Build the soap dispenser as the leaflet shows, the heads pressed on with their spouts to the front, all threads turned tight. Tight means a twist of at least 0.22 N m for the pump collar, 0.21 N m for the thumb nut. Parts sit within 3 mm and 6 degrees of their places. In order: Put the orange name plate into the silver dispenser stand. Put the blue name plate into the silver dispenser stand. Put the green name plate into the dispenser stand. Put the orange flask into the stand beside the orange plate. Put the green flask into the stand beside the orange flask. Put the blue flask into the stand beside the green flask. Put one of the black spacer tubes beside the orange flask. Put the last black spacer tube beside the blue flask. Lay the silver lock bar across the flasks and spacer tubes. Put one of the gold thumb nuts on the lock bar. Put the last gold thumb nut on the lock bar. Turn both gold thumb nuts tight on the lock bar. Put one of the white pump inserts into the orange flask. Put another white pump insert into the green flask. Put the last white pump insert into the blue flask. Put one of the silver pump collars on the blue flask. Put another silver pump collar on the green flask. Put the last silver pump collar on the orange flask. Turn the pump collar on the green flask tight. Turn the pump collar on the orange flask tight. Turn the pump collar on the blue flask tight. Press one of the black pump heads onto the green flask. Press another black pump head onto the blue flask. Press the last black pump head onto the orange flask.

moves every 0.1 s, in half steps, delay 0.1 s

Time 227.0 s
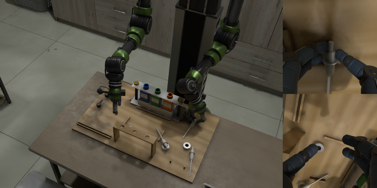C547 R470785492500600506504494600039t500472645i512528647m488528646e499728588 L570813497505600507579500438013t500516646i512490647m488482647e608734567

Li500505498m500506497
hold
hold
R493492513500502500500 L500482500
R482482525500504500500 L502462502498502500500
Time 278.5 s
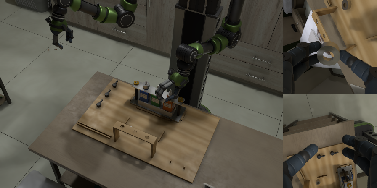C547 R402741563508599512554486583040t500472645i512528647m488528646e476726603 L524762493435566462572569495027t500522644i512479646m488478646e611733570

L502492566480582451500
L501496570480584449500
L499498569483584447500m500516495
L499500569483584445500
L497500569485584444500
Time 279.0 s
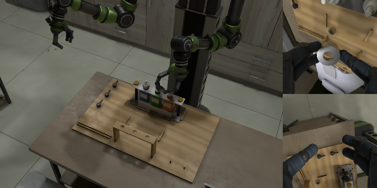C547 R402741563507599512554486583040t500472645i512528647m488528646e476726603 L524761506446583487574539446027t500522644i512479646m488478646e610734569

L497504569488584442500
L489514561493580437500
L481524551498574434500
L478528536500560441500
L481524522502542453500
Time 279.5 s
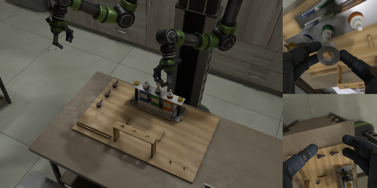C547 R402741563507599512554486583040t500472645i512528647m488528646e476726603 L522766519490599503540507408027t500522644i512479646m488478646e599733564

L489516512502524472500
hold
hold
hold
hold
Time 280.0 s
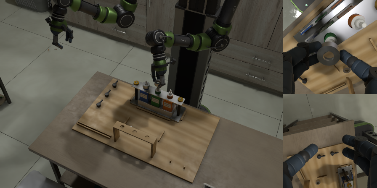C547 R402741563507599512554486583040t500472645i512528647m488528646e476726603 L521767520499600504533504406027t500522644i512479646m488478646e595732563

L504506501504500501500
L504514499506500501500
L504524499
L504532499
L504536501
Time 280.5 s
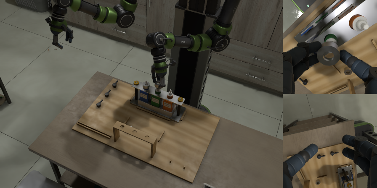C547 R402741563508599512554486583040t500472645i512528647m488528646e476726603 L521771520499600507533507406027t500522644i512479646m488478646e595733563

L504536501
L504532501
L504526501
L502522500
L502518500
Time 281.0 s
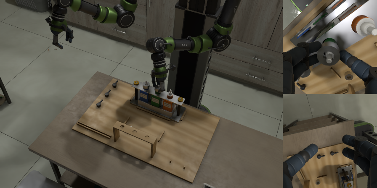C547 R402741563508599512554486583040t500472645i512528647m488528646e476726603 L521778520499600507533507406027t500522644i512479646m488478646e596733563

L502512500
L504508501500506502500t500484495i500517494
L502504500500534502500
L502502500502568500500
L500502500500594500500
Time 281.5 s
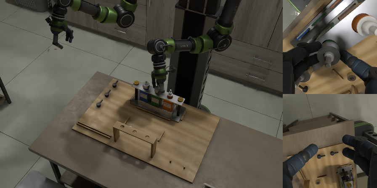C547 R402741563507599512554486583040t500472645i512528647m488528646e476726603 L521779520499600507518507402027t500522645i512479646m488478646e599733564

L500502500500606500500
L500502500500608502500
L502502500500608502500
L502502500500608502500
L500502500500602502500
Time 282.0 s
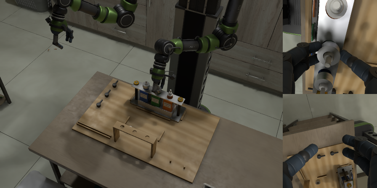C547 R402741563508599512554486583040t500472645i512528647m488528646e476726603 L521779520505600506445508417027t500522645i512479646m488478646e606734567

L500502500500574502500
hold
hold
hold
hold
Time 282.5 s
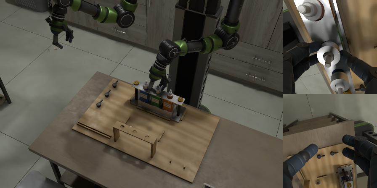C547 R402741563507599512554486583040t500472645i512528647m488528646e476726603 L521779520506600504421507439027t500522645i512479646m488478646e608734568

R509502496503488505500t500496501i500503500m500504501 L502502500500504500500t500488497i500512496m500511497
R517508487508476512500 Lt500496499i500504499m500504499
R532518474515454524500 L502500500500504500500t500501500i500499500m500499500
R542526464522436531500t500498500m500501500 L504498501t500502500i500498500m500498500
R552532456529422537500 L504488501498502500500t500503500i500497500m500497500
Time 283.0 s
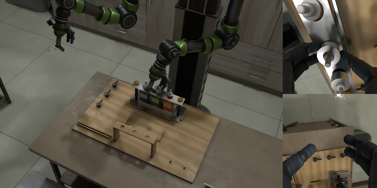C547 R406744559490597521531483594047t500468646i512531647m488531647e482728603 L521779520506600504420507440031t500524645i512476646m488476646e608734568

R557536453531416537500 L506472499496500501500t500504500i500496500m500496500
R557538453533414538500 L509448498492492500500t500505500i500495500m500495500
R557540453533414536500 L520430494489482502500
R557540455534414534500 L547426481494466501500
R557540455534414534500 L575432467500452502500
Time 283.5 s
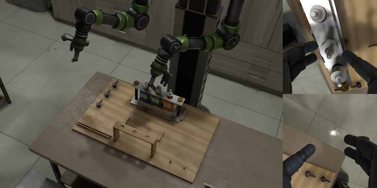C547 R416752550453585525483464592047t500467646i512531647m488531647e497732607 L524769519505600499425503434041t500530645i512472646m488471646e609734568

R557540455534414532500 L600442452504440501500i500499500
R557540455534414532500 L614452447506436499500
R557540455534414530500 L622460444506436499500
R554540456534414530500 L624468445506436499500t500501500
R552540458535414528500 L628478446506436499500
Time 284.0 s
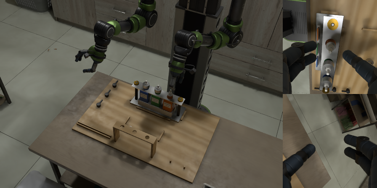C547 R428761538423564502445433549047t500467646i512531647m488531647e508733615 L549758506502600506466507406043t500530645i512471646m488470646e614733572

R552540458535414528500 L628486446506436499500
R552542458533416528500 L630492446506436499500
R550540458533418528500 L632494447506434499500
R550540458533418528500 L633496445506436499500
R548538457535418528500 L632498447507438497500
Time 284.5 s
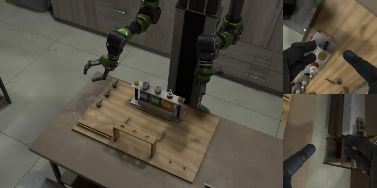C547 R437768529420552471445416500047t500467646i512531647m488531647e512734622 L574757496498599511508511401043t500531645i512471646m488470646e613733576

R550540458535418528500 L622504446505450497500
R548538457533420528500 L609510450504464499500
R548540457533422526500 L575510465502480498500
R548538457533422526500
R546538457535422526500
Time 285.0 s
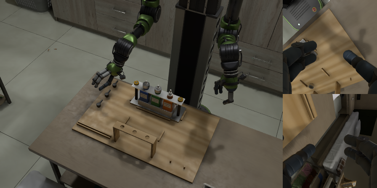C547 R449778518440550438481415450047t500467646i512531647m488531647e512733624 L594758487495599514533515407043t500531645i512471646m488470646e609733573

R546538457535422526500
R546538457535422526500
R545536454535422526500
R547536453535422526500
R547536453537422526500
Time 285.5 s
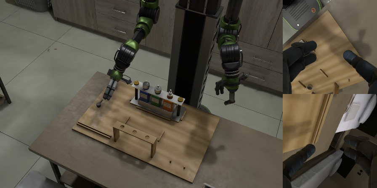C547 R458786509466558426526430433047t500467646i512531647m488531647e511734620 L594758487495599513533514407043t500531645i512471646m488470646e609733573

R547536453537422526500
R547536453539422527500
R545536452539422529500
R547536451541420529500
R547536451543420528500
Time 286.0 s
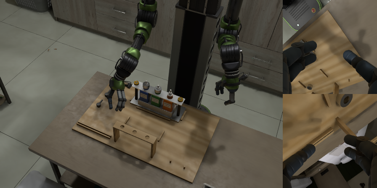C547 R470795497497577436578462450047t500467646i512531647m488531647e508733608 L594758487495599513533514407043t500531645i512471646m488470646e610733573

R548534449547420529500
R548534449549418529500
R548534449553416530500
R548534449558416527500
R545532450560420525500
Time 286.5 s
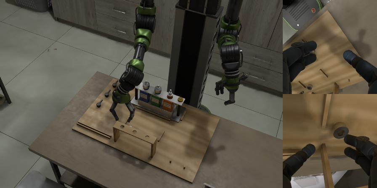C547 R480803486508596473600491498047t500467646i512531647m488531647e506728587 L594758487495599513533514407043t500531645i512471646m488470646e610733573

R537524461557434520500
R526516473548450514500
R515508487531472507500
hold
hold
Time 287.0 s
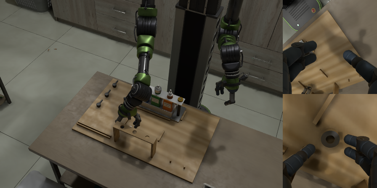C547 R485806482504600501597496524047t500467646i512531647m488531647e506717566 L594758486495599514533514407043t500531645i512471646m488470646e610733573

L499498504
hold
hold
hold
R498498502
R497498503
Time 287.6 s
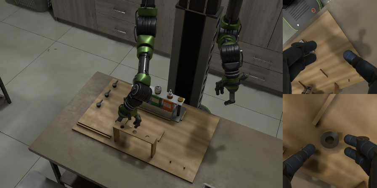C547 R485806482504600501597495524047t500467646i512531647m488531647e506717566 L594758486495599513533514407043t500531645i512471646m488470646e610733573

hold
hold
hold
R499512504
R501524504
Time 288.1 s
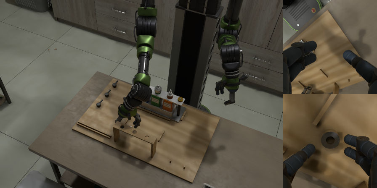C547 R484807482504600501597495524047t500467646i512531647m488531647e506717566 L594758487495599513533514407043t500531645i512471646m488470646e610733573

R501534506
R501534504
R501526504
R499518504
R500508502
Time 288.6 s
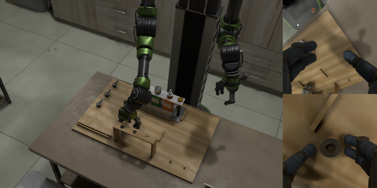C547 R484814483504600501597495524047t500467646i512531647m488531647e506714562 L594758486495599513533514407043t500531645i512471646m488470646e610733573

hold
hold
hold
Rt500504500i500495500m500495500
Rt500510500i500494500
Rt500510500m500494500
